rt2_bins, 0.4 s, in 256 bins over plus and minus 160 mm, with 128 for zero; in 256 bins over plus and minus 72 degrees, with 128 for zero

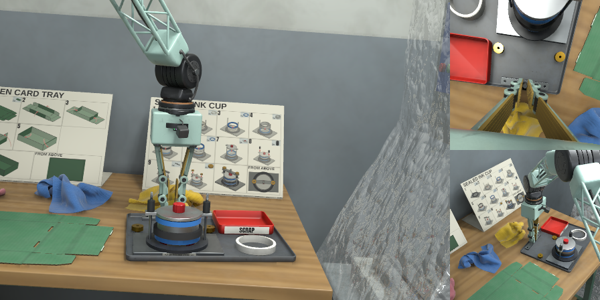R 838 -504 39, 0 0 -100, -15 99 0, 13. Camera -554 -596 451, 98 -2 -18, -1 -100 7

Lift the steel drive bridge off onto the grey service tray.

0 128 128 127 128 128 128 219
